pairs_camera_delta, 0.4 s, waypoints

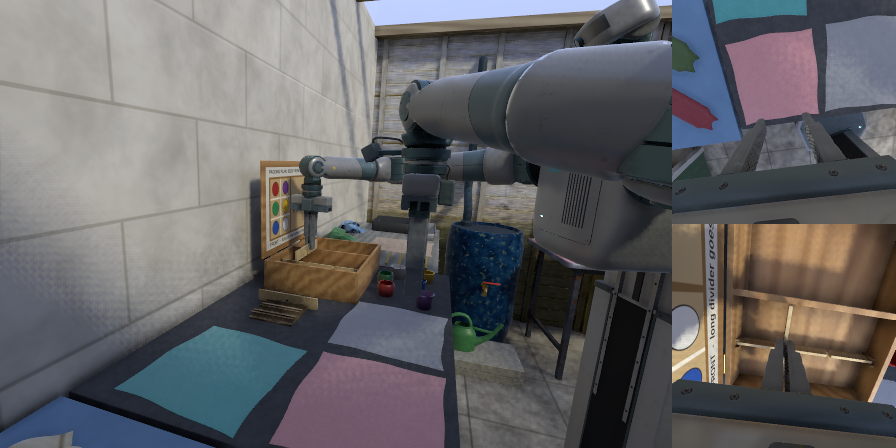R -87 71 1118, -5 98 18, 95 10 -28, 4. L 123 88 528, -4 98 19, 30 -17 94, 59. Base. Camera 409, 4 -98 -19

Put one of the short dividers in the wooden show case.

R: position x=+1 y=+4 z=+1 rotation rx=+0.0 ry=+0.5 rz=+0.0 grip=-4 | L: position x=+0 y=+0 z=+0 | base forward=+0 left=+0 turn_left=+0.0
